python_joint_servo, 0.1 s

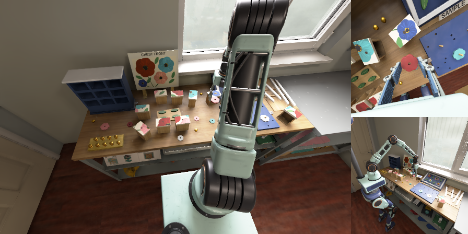R joints 16 42 -9 91 8 48 -13, 533 -208 147, 0 0 -100, -26 -97 0, 54. Torso joints 374. Base. Head -8 54. Camera -8 125 741, 58 -8 -81, -14 -99 0
arm.servo_j([0.283, 0.726, -0.155, 1.586, 0.138, 0.844, -0.231])
arm.gripper.move(0.054)
torso.move(0.374)
base.move(0.000, 0.000, 0.000)
head.move(-0.136, 0.943)

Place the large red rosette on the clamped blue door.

arm.servo_j([0.386, 0.752, -0.147, 1.536, 0.132, 0.868, -0.345])
arm.gripper.move(0.046)
